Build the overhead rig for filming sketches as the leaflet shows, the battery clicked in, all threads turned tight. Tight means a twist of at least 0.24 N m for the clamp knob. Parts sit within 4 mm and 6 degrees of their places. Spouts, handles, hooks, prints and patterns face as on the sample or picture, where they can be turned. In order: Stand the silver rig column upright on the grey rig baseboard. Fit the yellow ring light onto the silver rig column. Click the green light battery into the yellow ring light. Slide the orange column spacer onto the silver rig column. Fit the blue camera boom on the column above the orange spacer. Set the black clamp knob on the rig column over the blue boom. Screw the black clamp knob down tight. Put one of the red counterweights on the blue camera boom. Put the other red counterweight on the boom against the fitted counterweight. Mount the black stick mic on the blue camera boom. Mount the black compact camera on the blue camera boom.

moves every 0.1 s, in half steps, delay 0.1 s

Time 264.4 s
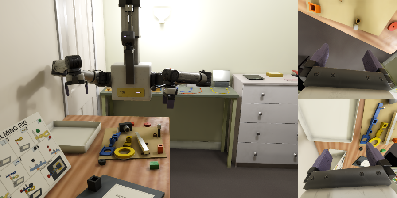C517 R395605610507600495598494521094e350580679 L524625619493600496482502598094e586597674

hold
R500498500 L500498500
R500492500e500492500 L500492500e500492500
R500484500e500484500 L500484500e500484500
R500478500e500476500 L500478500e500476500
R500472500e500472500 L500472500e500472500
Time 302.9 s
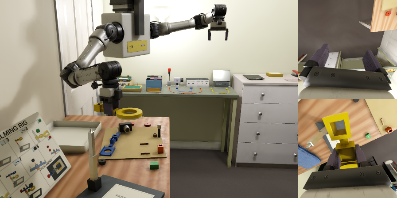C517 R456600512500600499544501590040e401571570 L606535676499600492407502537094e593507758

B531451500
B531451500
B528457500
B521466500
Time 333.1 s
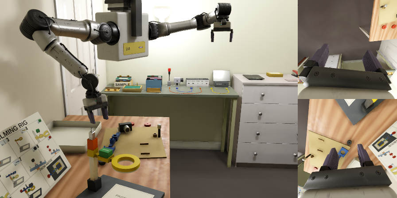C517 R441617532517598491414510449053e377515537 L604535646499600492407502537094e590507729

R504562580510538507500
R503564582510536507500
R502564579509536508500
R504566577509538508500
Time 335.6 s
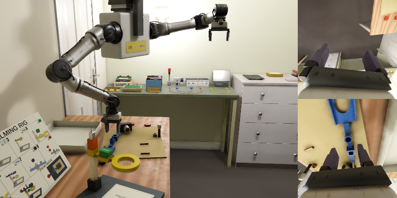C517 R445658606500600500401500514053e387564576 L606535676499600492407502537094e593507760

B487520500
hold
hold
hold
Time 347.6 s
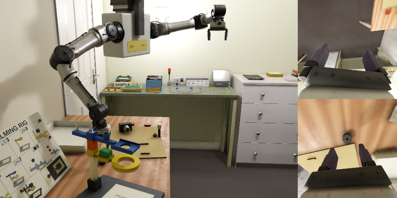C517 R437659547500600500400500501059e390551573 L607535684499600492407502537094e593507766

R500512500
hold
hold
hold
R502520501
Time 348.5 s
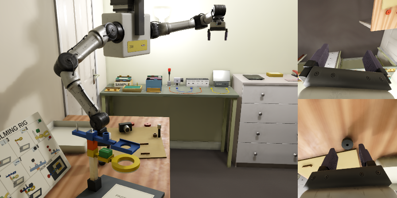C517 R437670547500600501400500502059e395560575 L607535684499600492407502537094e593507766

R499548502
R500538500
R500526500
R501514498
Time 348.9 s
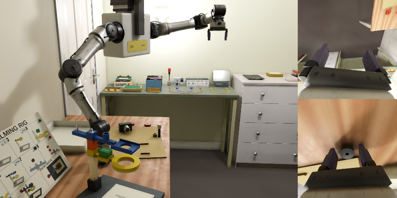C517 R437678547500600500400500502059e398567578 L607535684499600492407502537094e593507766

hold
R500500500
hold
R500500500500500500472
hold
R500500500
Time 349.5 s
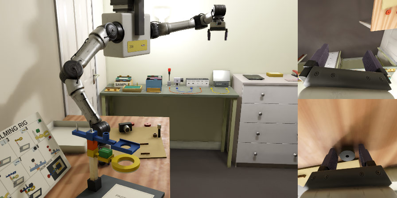C517 R437679547500600500400500501059e398568578 L607535684499600492407502537094e593507766

hold
hold
hold
hold
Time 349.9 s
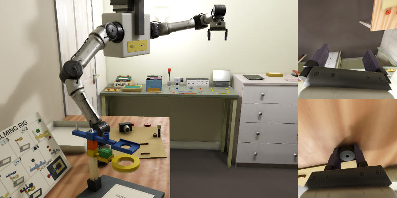C517 R437679547500600500400500501036e398568578 L607535684499600492407502537094e593507766

hold
R500496500500500500492
R500476500
R499452497500498500500
R499426494500492500500
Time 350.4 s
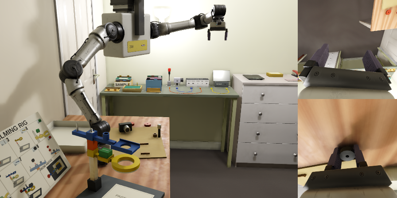C517 R437676547500600500400500501036e396564577 L607535684499600492407502537094e593507766

R500408493500484500500
R501398488500474500500
R501398481501468498500
R501400474503464499500
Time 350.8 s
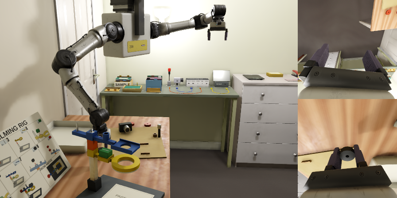C517 R437657545500600500401500488036e389548573 L607535684499600492407502537094e593507766

R502402468502462501500
R502404461500462500500
R502408458500462500500
R501410448501462498500
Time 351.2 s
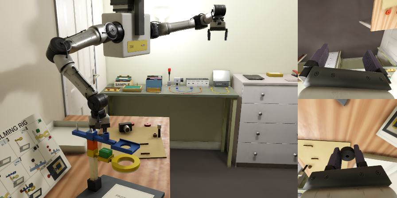C517 R437637538500600500408500462036e386535572 L607535684499600492407502537094e593507766

R502416443502464501500
R502420436502464501500
R504424433500462500500
R504430426500462500500
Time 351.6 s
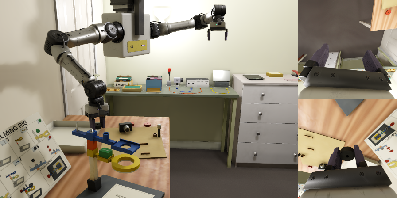C517 R438619526499600501421500439036e386530571 L607535684499600492407502537094e593507766

R503436420500462500500
R504444416500462500500
R504450411500464500500
R504462408499468502500
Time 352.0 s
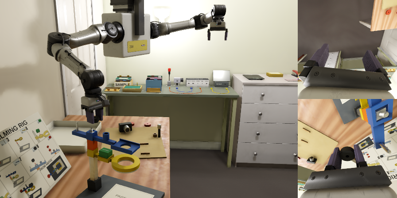C517 R439606510499600501441501420036e391535569 L607535684499600492407502537094e593507766

R505474410499472502500e574540475
R503490427499480502500e572528476
R504500447499490502504
R501506467
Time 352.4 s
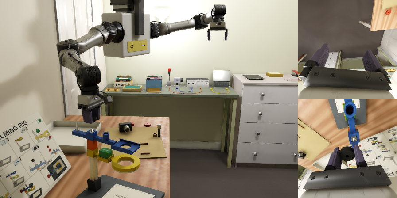C517 R440601493499600502455501411036e406542564 L607535684500600492407502537094e593507766

R501506477
hold
hold
hold
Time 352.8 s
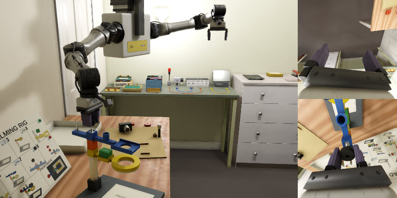C517 R440602489499600501456501410036e410543563 L607535684499600492407502537094e593507766

hold
hold
R501508498
R501518498
R503522499
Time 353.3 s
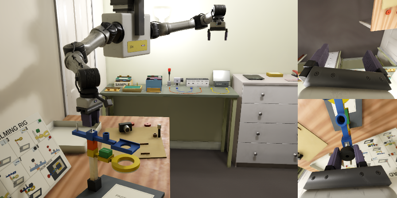C517 R440603489499600501456500410036e411544563 L607535684499600492407502537094e593507766

R502520501
R500518500
R500516500
R500512500
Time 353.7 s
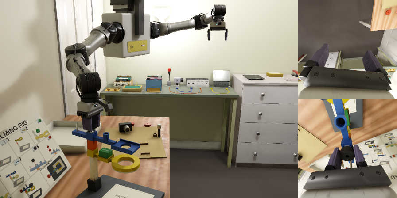C517 R440607489499600501456500410036e412546563 L607535684499600492407502537094e593507766

R500504500
hold
hold
R502502501498544499500
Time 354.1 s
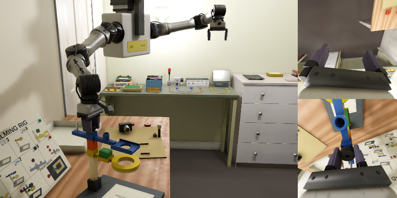C517 R440608489498600501455500410036e412546563 L607535684499600492407502537094e593507766

R502502501497588501500
R501502498497610501500
R501502498497612501500
R501502498497614501500
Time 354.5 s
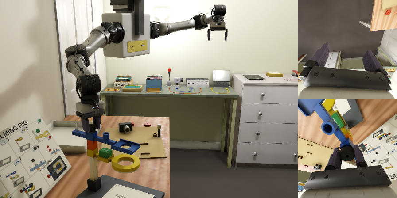C517 R440608489498600501413499450036e412547564 L607535684499600492407502537094e593507766

R500502500497614501500
R500502500497612501500
R500502500497612501500e498498499
R501502498497612501500
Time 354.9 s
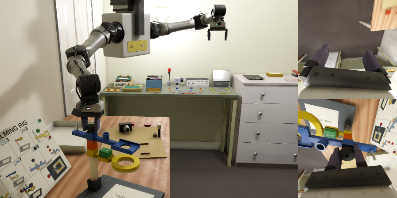C517 R440608489499600501404498528036e412547564 L607535684499600492407502537094e593507766

R501502498497612501500
R500502500497612501500
R500502500497612501500
R500502500496612502500
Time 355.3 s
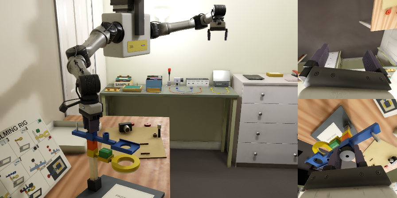C517 R440608489499600501453498588036e413548564 L607535684499600492407502537094e593507766

R500502500496612502500
R500502500497612501500
R500502500497614501500e498500499
R500502500499612502500
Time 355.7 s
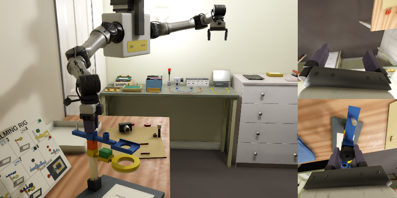C517 R440608489499600501531499595036e412549564 L607535684499600492407502537094e593507766

R500502500499604502500
R500502500499568502500
hold
hold
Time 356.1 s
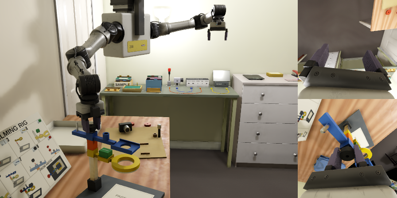C517 R440608489499600501579500561036e413549564 L607535684499600492407502537094e593507766

R500502500500500500500
R500502500500500500510
R500502500500500500509
hold
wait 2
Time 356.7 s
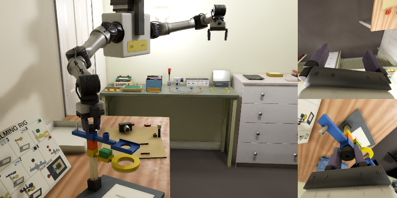C517 R440608489499600501580500561043e413549564 L607535684499600492407502537094e593507766

hold
R500502500500492500500
R500502500500454500500
R500502500501410498500
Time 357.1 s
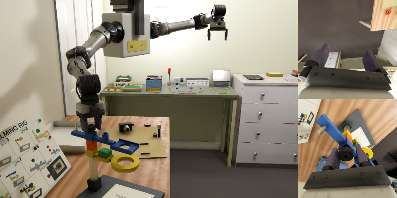C517 R440608489499600501579500562045e413549564 L607535684499600492407502537094e593507766

R500502500501386498500
R500502500501382498500
R500502500503382499500e501492498
R500500500503382499500
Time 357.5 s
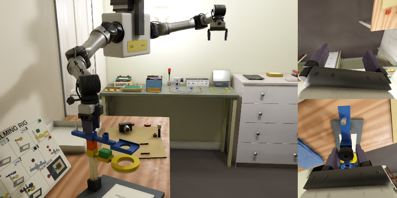C517 R440609489499600501509499600045e413548564 L607535684499600492407502537094e593507766

R498498499501382498500
R500500500501382498500
R500500500501382498500
R500500500503382499500
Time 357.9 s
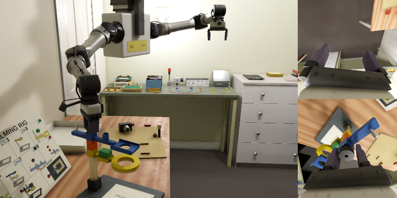C517 R440609489499600501432499573045e412548564 L607535684499600492407502537094e593507766

R500500500503384499500
R500500500501384498500
R500500500501382498500
R498500499501382498500e499492497
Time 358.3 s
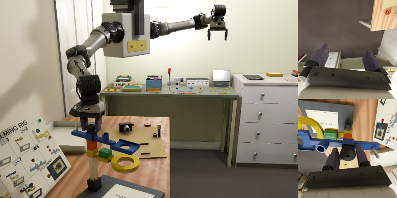C517 R440609489499600501400499499045e412548564 L607535684499600492407502537094e593507766

R501500498503382499500
R500498500501384498500
R502500501501382498500
R500500500501384498500
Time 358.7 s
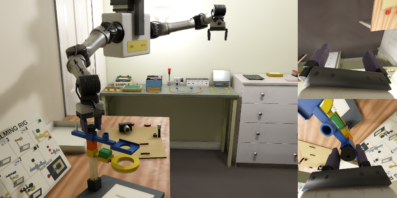C517 R440609489499600501434500425045e412547564 L607535684499600492407502537094e593507766

R500500500503382499500
R502500501503382499500
R500500500501382498500
R500500500501384498500
